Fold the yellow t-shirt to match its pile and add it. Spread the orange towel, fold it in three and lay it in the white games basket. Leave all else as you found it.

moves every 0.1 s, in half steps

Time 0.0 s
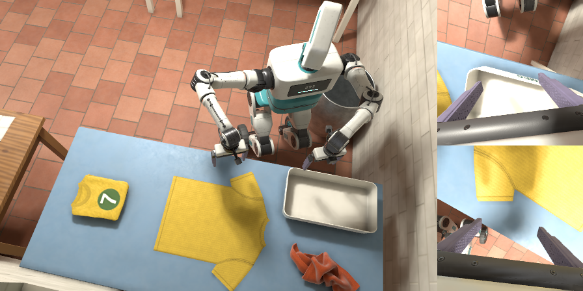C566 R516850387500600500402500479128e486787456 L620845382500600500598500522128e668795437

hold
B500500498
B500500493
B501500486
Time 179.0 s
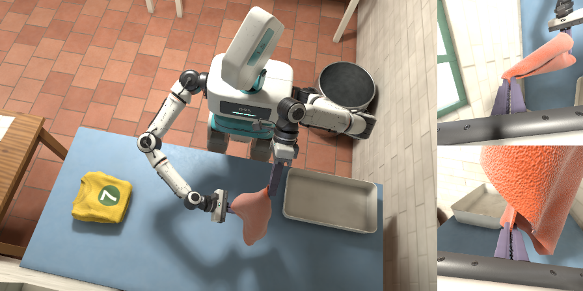C566 R541839325593535490489500401003e431804390 L544737318487572432505569572004e617727373

R493498509500502502500 L504502504506476521500
R493498509502502502500 L502502504506476521500
R493498509 L504504504506476521500
R491498509500502502500 L504504502506476521500
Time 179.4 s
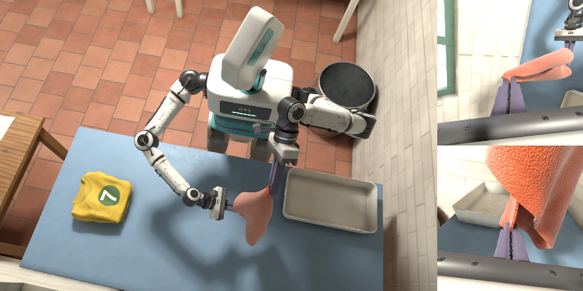C566 R539838327592537488487500401003e429803391 L545738319488573433484565574004e617727373

R491498509 L504504502508476521500
R491498509500504502500 L504502504508476521500e503496506
R491498509 L504502504506476521500
R491498507500502502500 L504502504506476521500
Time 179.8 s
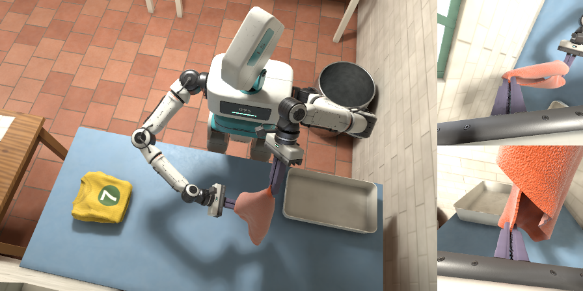C566 R537838329591538486485500401003e425801393 L546739320488575435458555572004e618726374

R489498507498502502500 L504504502506476521500
R489498509498504502500 L504504502506474521500
R489498507 L504504504506474521500
R489498507500502500500 L504504504506476521500
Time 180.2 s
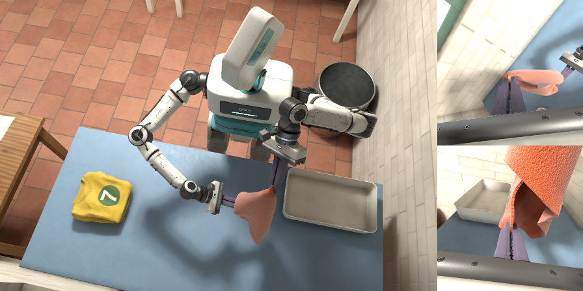C566 R535837331591539484483499401003e423800396 L547740320489576436436544564004e618727374

R489498507500502502500 L506506503506476519500
R489498507500504502500e487484507 L506506503506474519500
R489498505 L504504504506474519500
R489500507498502502500 L504504504506476521500
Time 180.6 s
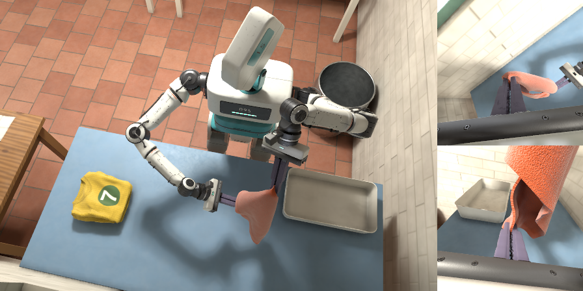C566 R533837332590540482481498402003e420798397 L548741321489578438420530551004e619727374

R489500505498504502500 L504506502506476521500
R489498505 L506506503506474519500
R487498505500502502500 L504506502506474519500
R487498505500502504500 L502506502506474519500
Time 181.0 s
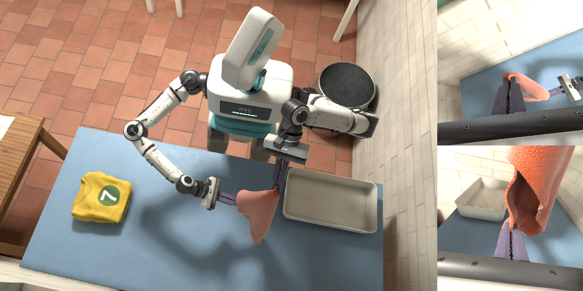C566 R530837333589541480479497402003e418797399 L549742322489579440408514535004e620727374

R489496505 L504506502506474519500
R488496503500502502500 L506504503506474519500
R488498503500504502500 L506504503506474519500
R489498505500504504500 L504506500506474519500
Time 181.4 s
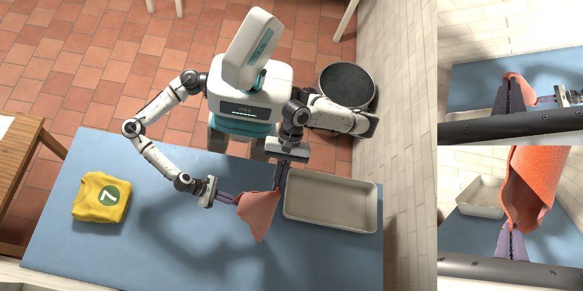C566 R528836334588543478477497403003e416795401 L550743322490580441401499516004e620727374

R489496505 L504506500506474519500
R487496505500502502500 L506506501506474517500
R488496503498502502500 L506506503506474517500
R488498503498502504500 L504506502506474519500
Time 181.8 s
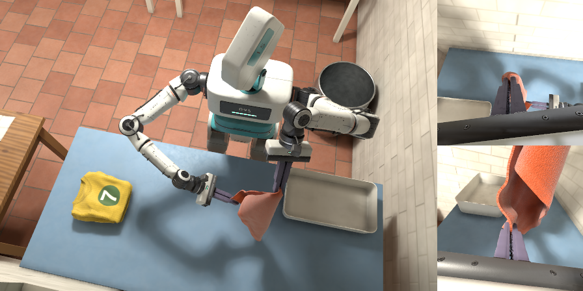C566 R525835335587544476476495403003e414793403 L551745322490582443401485496004e621728374

R488498503 L504506502506474519500
R488496503502502502500 L504506500506474517500e503496506
R488496503500502502500 L504504500507476515500
R490498503500502502500 L504502502505480514500
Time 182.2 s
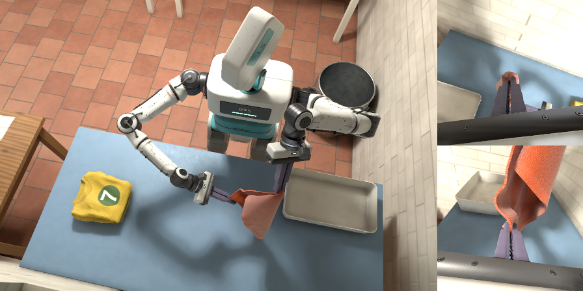C566 R522835336585546475475495403003e412791405 L552746322490583446407473476004e621727375

R494498501500502502500 L502504500503486510500
R496498500 L500502500503492506500
L500500500502496502500
L500500500
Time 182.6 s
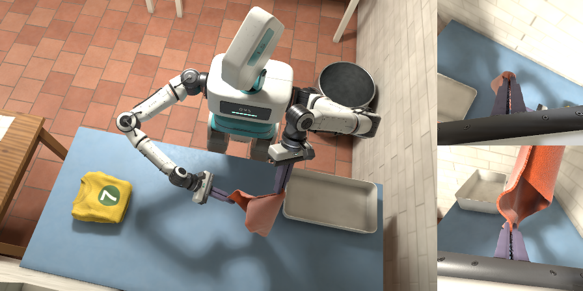C566 R521834336585547475474494404003e411790405 L552747323490584447410469468004e622728375

hold
hold
hold
hold
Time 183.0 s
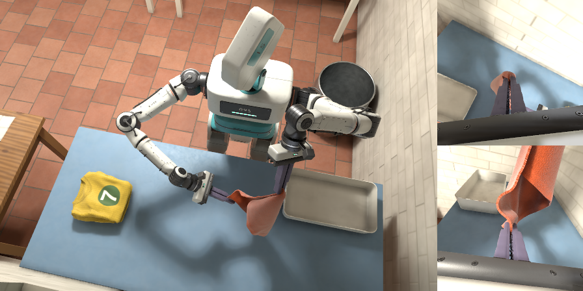C566 R521834336585547475474494404003e412790405 L552747322490584447410469468004e622728375

hold
hold
hold
hold
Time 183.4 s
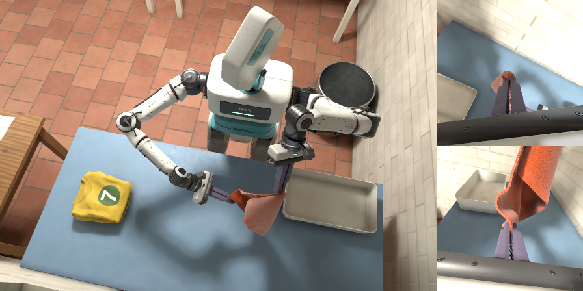C566 R521834336585547475474494403003e411790405 L552747322490584447410469468004e622728375

hold
hold
hold
hold
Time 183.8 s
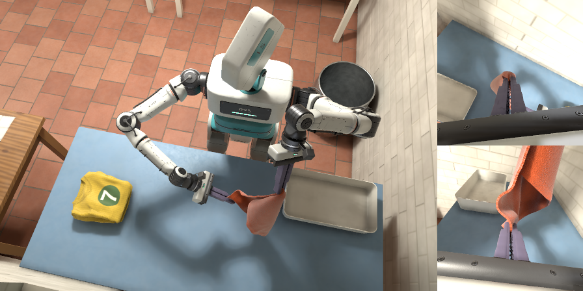C566 R521834336585547475474494403003e412790405 L552747322490584447410469468004e622728375

hold
hold
hold
hold
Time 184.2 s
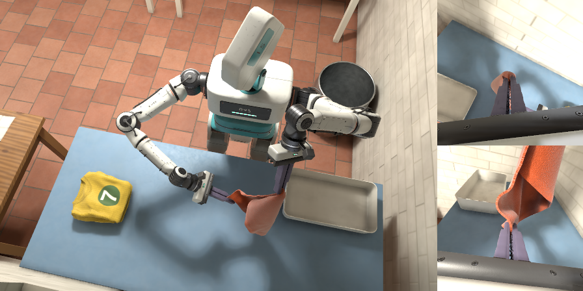C566 R521834336585547475474494403003e412790405 L552747322490584447410469468004e622728375

hold
hold
hold
hold
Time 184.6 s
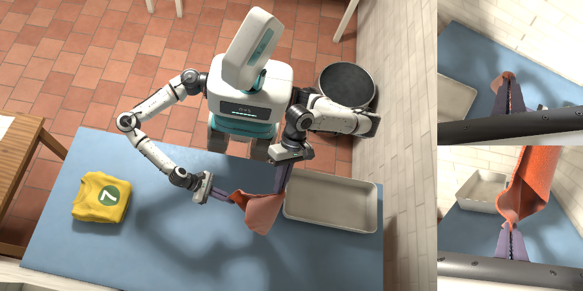C566 R521834336585547475474494403003e412790405 L552747322490584447410469468004e622728375

hold
hold
hold
hold
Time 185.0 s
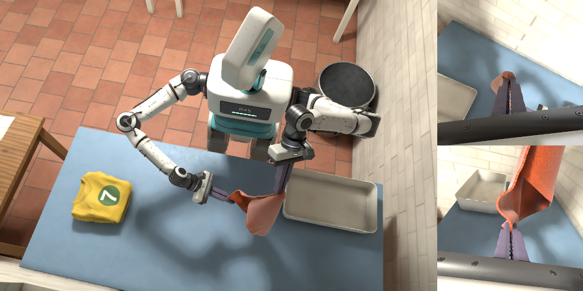C566 R521834336585547475474494403003e412790405 L552747322490584447410469468004e622728375

hold
R494498501500502502500 L500500500500498502500
R488496501498502504500e493482505 L500500500500494504500
R476492500497502506500 L502502498501490506500
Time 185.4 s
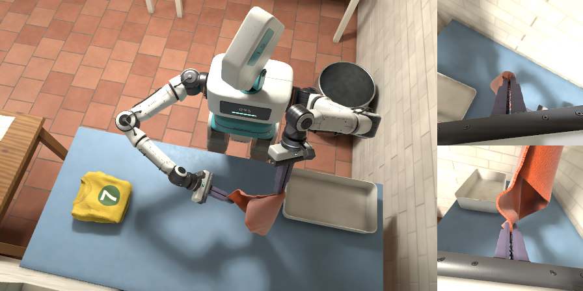C566 R520834336584548474474493404003e411788406 L552747322490584446411468467004e622728375

R464488499497504510500 L502504496503486508500
R454484498495504514500 L503508494503482510500
R450484497495506516500 L503510494503480512500
R448482497495506514500 L505512494503480512500
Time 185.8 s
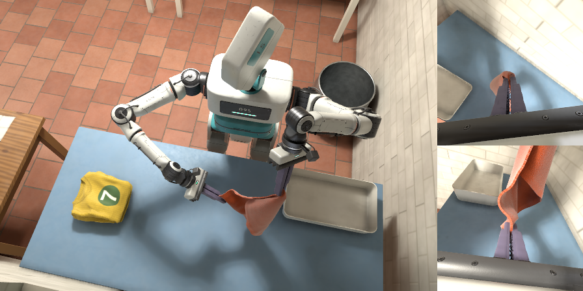C566 R510831336578554469471488405003e407782411 L552748321490584447419462455004e623728374

R448480497495506514500 L505512492503480512500
R448480495495506516500e488470525 L503514490503480512500
R450478495495504516500e490470523 L503516490503480512500
R452476494495504514500e492474521 L501518490503480512500
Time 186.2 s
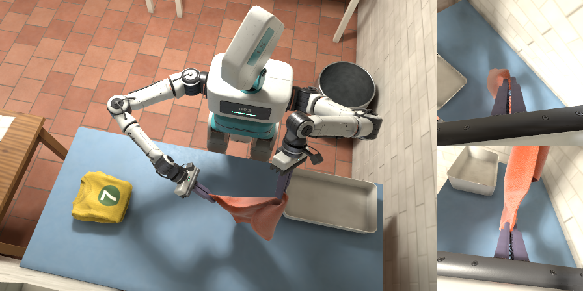C566 R501827335572560465469481407003e404776417 L553751320490584447429457444004e624729374

R452478494495506516500 L501518490503480512500
R451476491494506518500 L501518490503480512500
R451474491494506520500 L501520488503480512500
R451474489494506522500 L501522486503480510500
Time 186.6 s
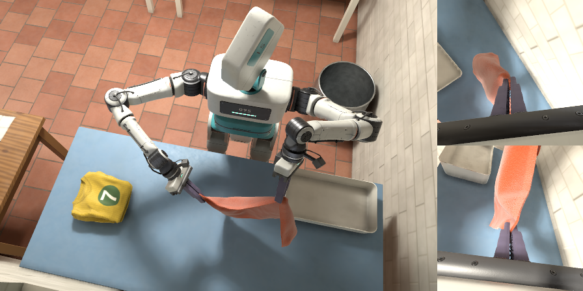C566 R488821333561568459469473409003e403772421 L553756317490585448445452432004e625732373

R451474489492506521500 L501524486503480510500
R451472489492506519500 L499528484503480512500
R451468487494506520500 L500532482503480512500
R451468485494506522500 L500534480503480512500
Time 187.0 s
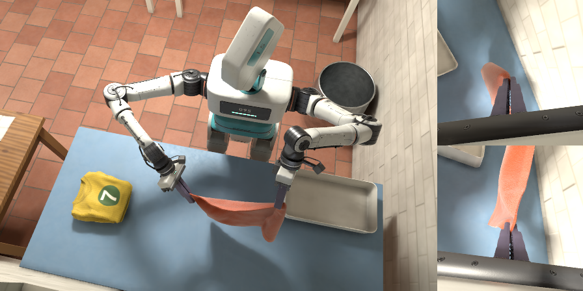C566 R477814331548574453469463412003e402768424 L553762313491585448461449423004e625734371

R455468486494506522500 L500536480503480512500
R459468484494506522500e504474498 L498536480503482512500
R461466482494506522500e507472495 L498536480503480512500
R464466481496506522500e509474489 L496538478503480512500
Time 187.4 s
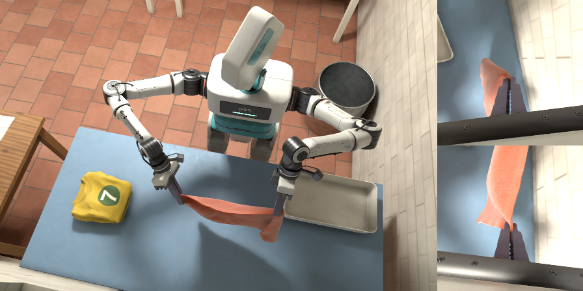C566 R468807327533578447472455415003e403763424 L553770309490585449478448417004e626737369

R466466481500506522500e514472481 L496538478503482510500
R468464477502506522500 L496538478503482510500
R472464475504504522500 L496540476503484510500
R472462475504506522500 L494542475503484508500
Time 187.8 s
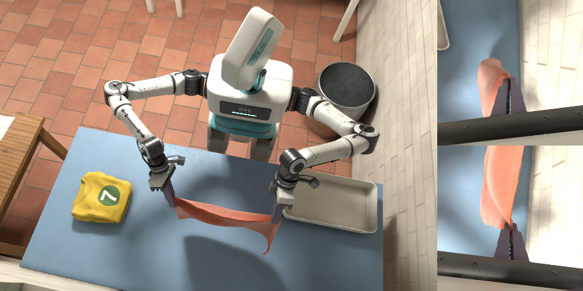C566 R461799322518583448477452415003e407756418 L552779304490586450494449414004e625741366

R472460473504506522500 L494540475503484508500
R476462476502506520500 L496536478503486508500e495510491
R482466478503504516500 L498534480501488508500
R489476485501504512500 L497524486499490506500
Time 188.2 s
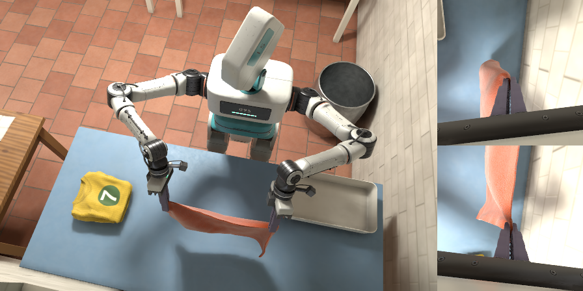C566 R456791317503586450480451415003e413749412 L551787298491586451507451413004e624744364

R493486489499502508500 L499514490500494504500
hold
hold
hold
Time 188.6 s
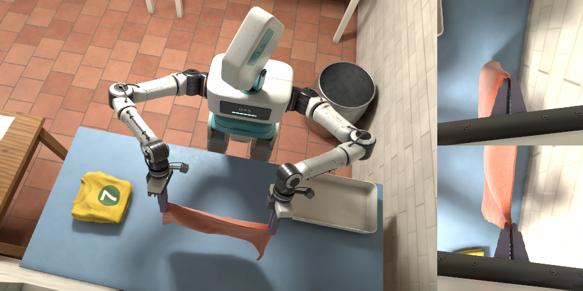C566 R455789316499586450481450415003e414748410 L551789297490586450510451413004e624745363

hold
L498500500
hold
L500500500
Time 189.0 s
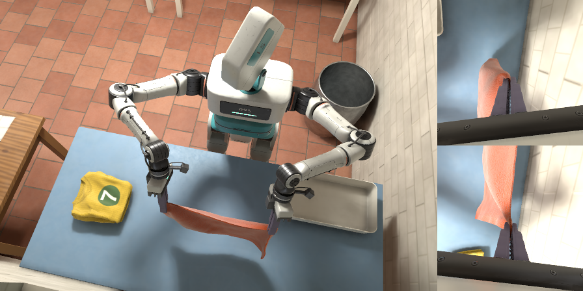C566 R455789316499586450481450415003e414748410 L551789297490586450510451413004e624745363

hold
R500498500
hold
hold
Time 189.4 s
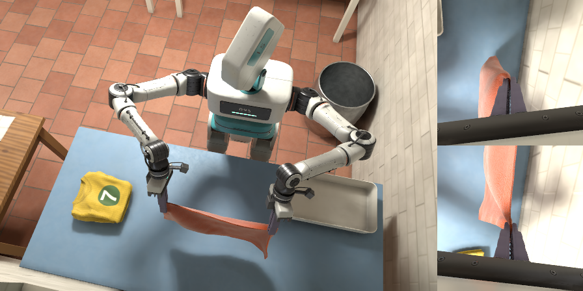C566 R455789316499586450481450415003e414748410 L551789297490586450510451413004e624745363

hold
hold
hold
hold
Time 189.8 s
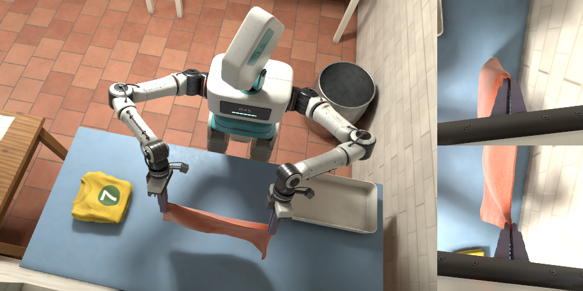C566 R455789316499586450481450415003e414748410 L551789297490586450510451413004e624745363

hold
hold
hold
hold
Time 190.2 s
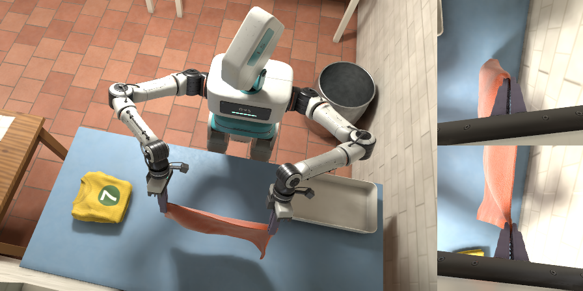C566 R455789316499586450481450415003e414748410 L551789297490586450510451413004e624745363

hold
hold
hold
hold
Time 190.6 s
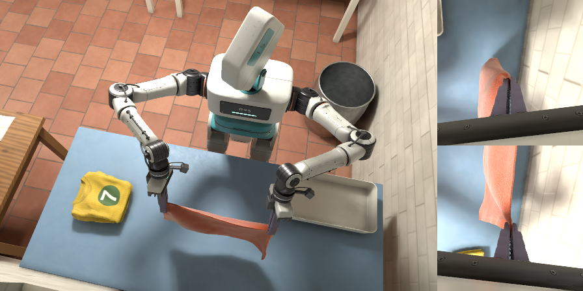C566 R455789316499586450481450415003e414748410 L551789297490586450510451413004e624745363

hold
hold
hold
hold
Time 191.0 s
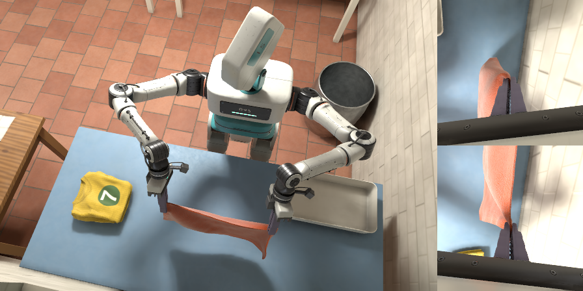C566 R455789316499586450481450415003e414748410 L551789297490586450510451413004e624745363

hold
hold
hold
hold
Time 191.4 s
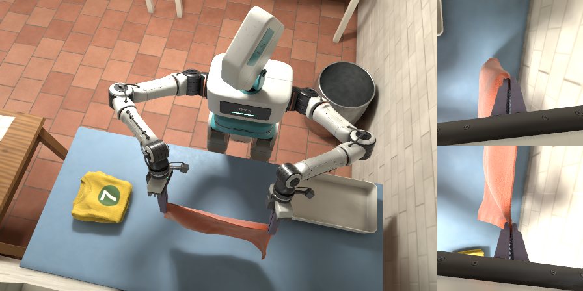C566 R455789316499586450481450415003e414748410 L551789297490586450510451413004e624745363

hold
hold
hold
hold
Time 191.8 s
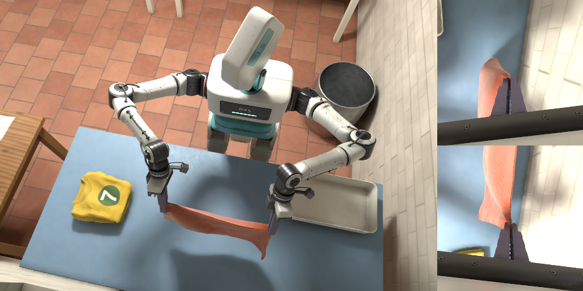C566 R455789316499586450481450415003e414748410 L551789297490586450510451413004e624745363

hold
hold
hold
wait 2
R499504492 L499504494
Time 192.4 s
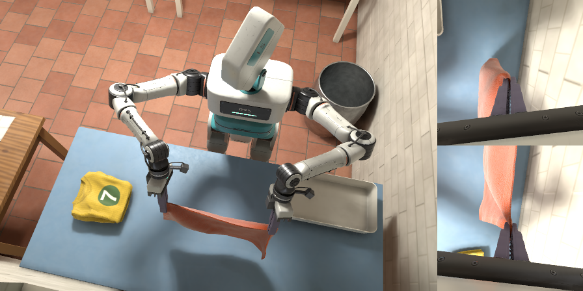C566 R455789316499586450481450415003e414748410 L551789297490586450510451413004e624745363

R495508484500500502500 L495508484502500498500
R489516469 L491516469502502498500
R484522458500500504500 L490522459500502498500
R484530456e517502473 L490530457498504498500
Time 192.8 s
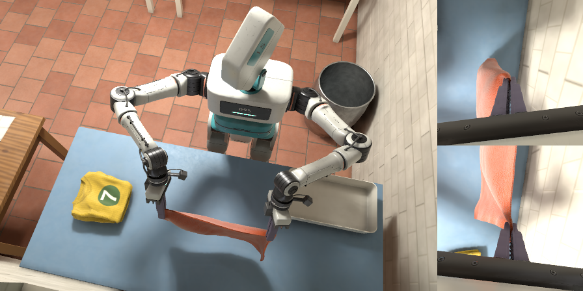C566 R453792311498587450482451415003e416749406 L550792292491587451509452413004e620747361

R486534461500500504500 L490534459498504498500
R491536471500500504500 L493540471500504498500
R494540483500502504500 L495542484500504498500
R498544496 L498544498498504498500
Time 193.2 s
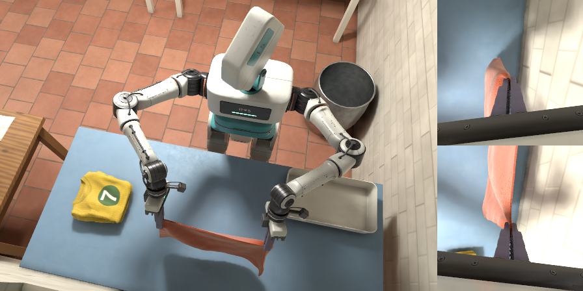C566 R450800303496587451483451415003e419751402 L548800285491587452505452412004e617751358

R501548508 L501548510500506496500
R502552520502500500500 L504552518500506496500
R504554526 L506554527500504498500
R505550531502498500500 L507550531500504498500e520510504
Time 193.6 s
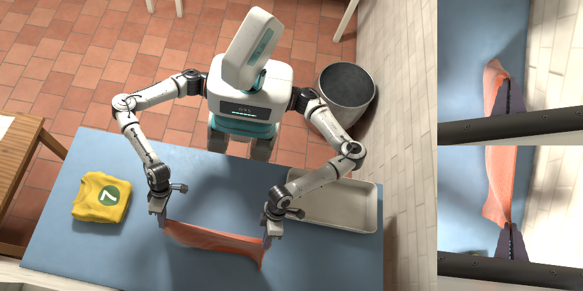C566 R451812306495587451482451415003e416756404 L548813288491587452500452412004e620755357

R507544533 L507544533502506496500
R507538537504500498500e486506517 L507536535504506496500
R506534541e488502517 L508534541504506496500
R510528543504500500500 L510530545504506496500
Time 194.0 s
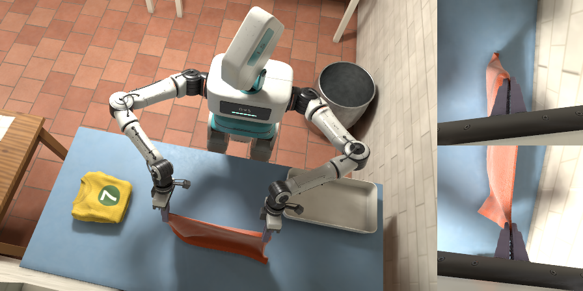C566 R452821314496588453482453414003e412758407 L550821296491588454495453412004e624757358

R510526549504500500500 L510526549504506496500
R509526553506500499500 L511526553504506496500
R509526555506498499500 L511526555505506494500
R511528553506498501500 L511526553505506494500
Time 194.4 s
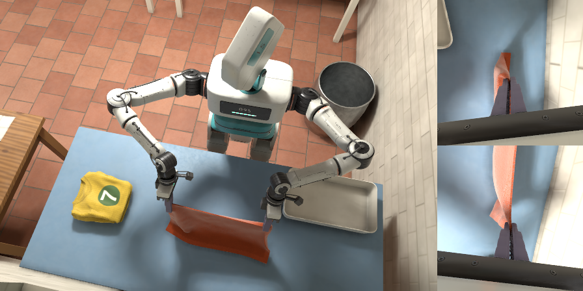C566 R454827326496590456482456412003e409760412 L552827307492590457489456411004e629758360

R509528551 L510526549504504496500e513500507
R510530549504500500500 L510530547504504496500
R510532547506500499500 L508532547504506496500
R508534543506500499500e495506510 L508536545506506497500
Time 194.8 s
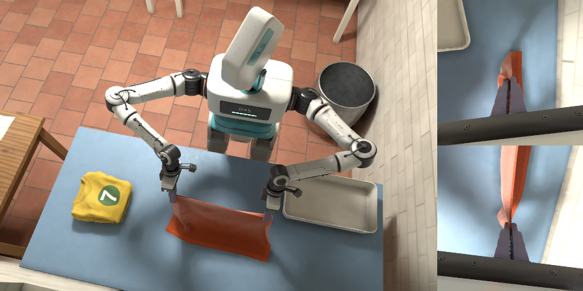C566 R457834337496591458483458411003e406762416 L554834318493591459485459410004e631760361

R508536543506500499500e495506510 L508536543506506497500
R508536543 L508536543504506496500
R508538543504500500500 L508538543504506496500
R508540543506500501500 L508538541504506496500
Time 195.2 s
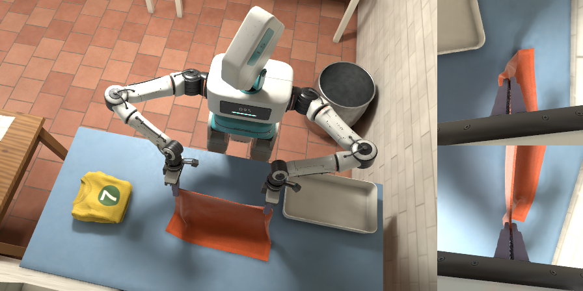C566 R458841345496592461482461410003e404765419 L555841327493592462480462410004e633762362

R508540541506498499500 L508540541504504498500e506530499
R506540541506498499500 L508540541504504498500e510548499
R506540541506500501500 L508540539504506496500e510556499
R508540539506500501500 L508540539504506496500e508552501
